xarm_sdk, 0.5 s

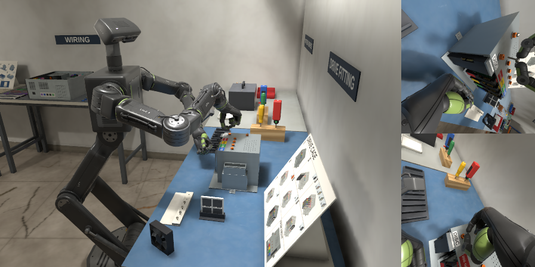R 521 -18 183, 0 1 -100, 82 57 1, 0, tips 18 34 107, 19 54 108, 7 44 68, -10 41 60, -22 41 55. L 408 -62 111, -1 -100 4, -53 4 85, 0, tips 15 -44 124, 21 -54 126, 4 -51 125, -13 -51 121, -28 -53 109. Base. Camera 457 -1319 676, -5 93 -37, 100 4 -3
right.set_servo_cartesian([520.9, -17.8, 182.6, 179.7, -0.5, 125.1])
right.set_gripper_position(0)
right.move_thumb(17.6, 34.2, 106.7)
right.move_index(19.1, 53.6, 108.5)
right.move_middle(6.6, 44.2, 67.7)
right.move_ring(-9.6, 41.4, 60.4)
right.move_little(-21.7, 40.6, 54.7)
left.set_servo_cartesian([407.7, -62.2, 110.9, 87.1, -32.2, 0.8])
left.set_gripper_position(0)
left.move_thumb(15.0, -44.2, 124.3)
left.move_index(21.3, -54.2, 125.7)
left.move_middle(4.4, -50.6, 125.4)
left.move_ring(-12.8, -50.8, 121.5)
left.move_little(-27.7, -52.9, 109.3)
base.move(0.0, 0.0, 0.0)

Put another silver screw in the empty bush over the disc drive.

right.set_servo_cartesian([521.4, -19.7, 176.7, 179.7, -0.5, 125.1])
right.set_gripper_position(5)
right.move_thumb(17.5, 37.5, 104.7)
right.move_index(19.7, 50.6, 106.1)
right.move_middle(6.6, 44.2, 67.9)
right.move_ring(-9.8, 41.6, 59.9)
right.move_little(-20.9, 40.4, 54.5)
left.set_servo_cartesian([407.6, -62.2, 110.9, 87.1, -32.2, 0.7])
left.move_thumb(14.8, -47.7, 122.7)
left.move_index(20.6, -51.2, 124.7)
left.move_middle(4.5, -49.6, 124.9)
left.move_ring(-12.8, -50.7, 121.5)
left.move_little(-27.7, -53.1, 109.3)
base.move(0.0, -0.1, 0.0)
